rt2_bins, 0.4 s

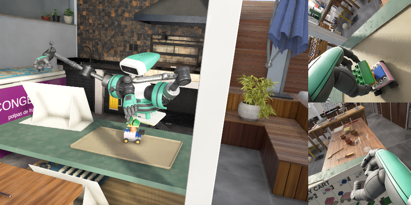R 580 -421 339, 20 80 -57, 97 -25 -1, 22, tips 16 21 106, 17 73 107, 6 44 74, -10 40 66, -22 39 59. L 516 242 134, -13 21 -97, -87 -50 1, 39, tips 16 -10 124, 16 -82 125, 6 -45 62, -10 -43 56, -22 -42 51. Base. Camera 1533 996 568, -83 -49 -25, -53 85 7

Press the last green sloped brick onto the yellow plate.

0 128 128 128 128 128 128 194 128 128 128 128 128 128 128 128 128 128 128 128 128 128 128 127 133 125 128 128 122 192 127 128 128 128 128 128 128 128 128 128 128 128 128 128 128 128 128 128
